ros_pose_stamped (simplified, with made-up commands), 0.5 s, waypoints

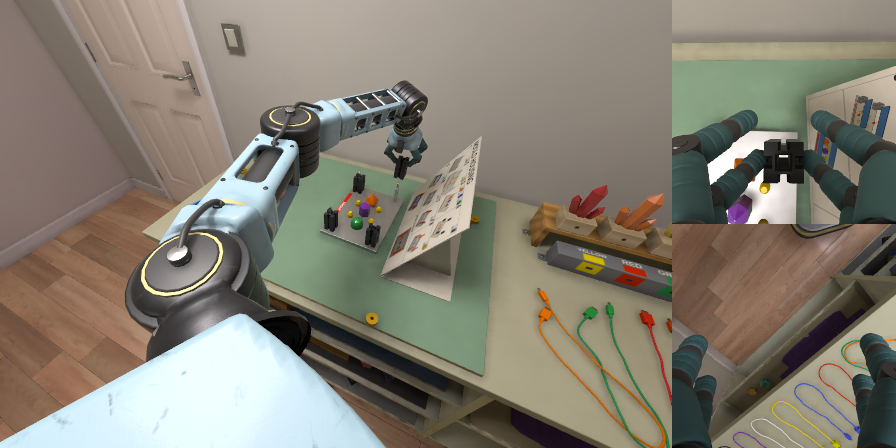R 431 -339 274, 0 0 -100, 24 97 0, 112, tips 19 -66 131, 19 66 131, -19 66 131, -19 -66 131. L 659 531 192, 43 24 -87, 49 -87 0, 39, tips 19 28 131, 19 -28 131, -19 -21 132, -19 21 132. Base. Head 56 45. Camera 100 68 607, 40 58 -71, 83 -56 0
right_pose: {position: {x: 0.4314, y: -0.3387, z: 0.2742}, orientation: {x: -0.122, y: -0.993, z: -0.001, w: 0.001}}
right_gripper: {position: 0.1117}
right_thumb: {thumb_x: 0.0186, thumb_y: -0.0659, thumb_z: 0.1311}
right_index: {index_x: 0.0186, index_y: 0.0657, index_z: 0.1312}
right_middle: {middle_x: -0.0186, middle_y: 0.0657, middle_z: 0.1312}
right_ring: {ring_x: -0.0186, ring_y: -0.0657, ring_z: 0.1312}
left_pose: {position: {x: 0.6591, y: 0.5307, z: 0.1923}, orientation: {x: -0.935, y: -0.245, z: -0.247, w: 0.066}}
left_gripper: {position: 0.0394}
left_thumb: {thumb_x: 0.0186, thumb_y: 0.0279, thumb_z: 0.1314}
left_index: {index_x: 0.0186, index_y: -0.0277, index_z: 0.1311}
left_middle: {middle_x: -0.0186, middle_y: -0.0211, middle_z: 0.1324}
left_ring: {ring_x: -0.0186, ring_y: 0.0208, ring_z: 0.1323}
base: {forward: 0.0000, left: 0.0000, turn_left: 0.000}
head: {pan: 0.974, tilt: 0.786}

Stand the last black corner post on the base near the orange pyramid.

right_pose: {position: {x: 0.4313, y: -0.3392, z: 0.2740}, orientation: {x: -0.122, y: -0.993, z: -0.001, w: 0.001}}
left_pose: {position: {x: 0.6578, y: 0.5283, z: 0.1439}, orientation: {x: -0.937, y: -0.234, z: -0.251, w: 0.065}}
left_thumb: {thumb_x: 0.0186, thumb_y: 0.0280, thumb_z: 0.1315}
left_index: {index_x: 0.0186, index_y: -0.0279, index_z: 0.1314}
left_middle: {middle_x: -0.0186, middle_y: -0.0117, middle_z: 0.1300}
left_ring: {ring_x: -0.0186, ring_y: 0.0115, ring_z: 0.1299}
base: {forward: 0.0000, left: 0.0001, turn_left: 0.000}
